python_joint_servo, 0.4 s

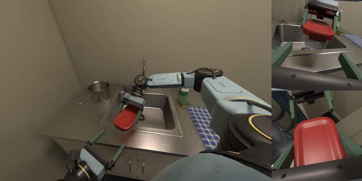R joints 79 64 -93 103 -47 69 -87, 368 -207 302, -28 70 -65, 93 37 0, 97. L joints 15 25 -57 122 -147 24 -6, 324 -102 280, 37 -92 -12, -93 -37 0, 110. Torso joints 372. Camera 91 -54 683, 66 -51 -56, -61 -79 0
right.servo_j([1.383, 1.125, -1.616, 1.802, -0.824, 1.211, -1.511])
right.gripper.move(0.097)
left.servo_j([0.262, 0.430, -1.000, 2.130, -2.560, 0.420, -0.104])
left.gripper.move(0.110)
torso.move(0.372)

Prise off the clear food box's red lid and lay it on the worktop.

right.servo_j([1.382, 1.123, -1.617, 1.799, -0.824, 1.212, -1.511])
right.gripper.move(0.090)
left.servo_j([0.272, 0.400, -1.012, 2.088, -2.557, 0.397, -0.115])
left.gripper.move(0.098)
